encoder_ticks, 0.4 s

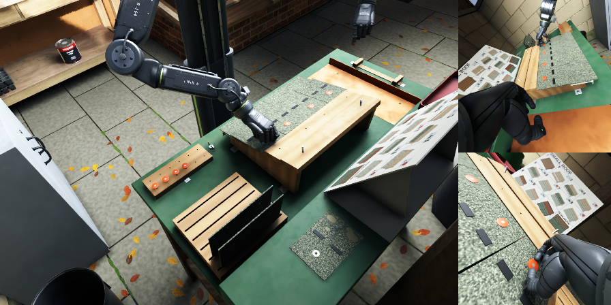R joints 13 50 -56 105 -5 -38 58, 445 -195 910, 20 0 -98, 94 30 19, 8, tips 15 25 89, 15 53 90, 5 37 59, -8 34 52, -17 33 48. L joints 38 82 -71 112 99 -32 -46, 385 303 1021, 0 0 -100, -51 86 0, 7, tips 15 -25 91, 15 -54 92, 5 -37 62, -8 -33 55, -18 -32 50. Torso joints 926. Base. Camera 899 -661 1625, -53 37 -76, 64 76 -8
2193,2612,1410,3240,1996,1619,2702,8,15,25,89,15,53,90,5,37,59,-8,34,52,-17,33,48,2479,2982,1246,3324,3178,1679,1523,7,15,-25,91,15,-54,92,5,-37,62,-8,-33,55,-18,-32,50,926,0,0,2048

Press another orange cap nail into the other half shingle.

2206,2619,1392,3248,1996,1609,2713,11,15,22,89,15,56,90,5,37,58,-8,35,51,-19,33,47,2480,2983,1246,3325,3179,1678,1523,7,15,-25,91,15,-54,92,5,-36,62,-8,-33,55,-17,-32,50,925,0,0,2048
